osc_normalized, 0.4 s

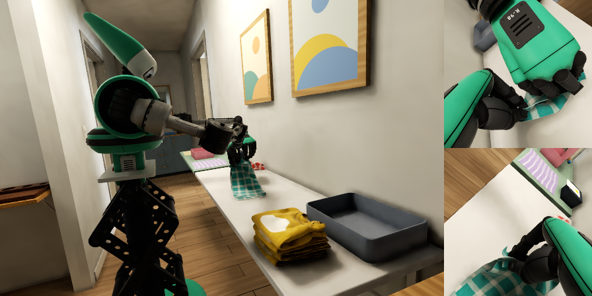R 460 137 129, 0 -1 -100, -4 100 -1, 0, tips 15 36 124, 21 51 126, 9 51 127, -13 47 122, -27 49 109. L 553 159 151, 0 0 -100, -6 100 0, 0, tips 16 -43 125, 22 -53 126, 4 -48 125, -12 -47 122, -27 -49 110. Base. Camera 102 -948 408, 27 95 -16, 95 -29 -9

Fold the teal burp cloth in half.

[0.001, 0.140, -0.179, -0.003, -0.009, 0.002, 1.00, 0.000, 0.000, 0.000, 0.000, 0.000, 0.000, 0.000, 0.000, 0.000, 0.000, 0.000, 0.000, 0.000, 0.000, 0.000, 0.000, 0.147, -0.198, 0.000, 0.000, 0.000, 1.00, 0.000, 0.000, 0.000, 0.000, 0.000, 0.000, 0.000, 0.000, 0.000, 0.000, 0.000, 0.000, 0.000, 0.000, 0.000, 0.000, 0.000, 0.000]
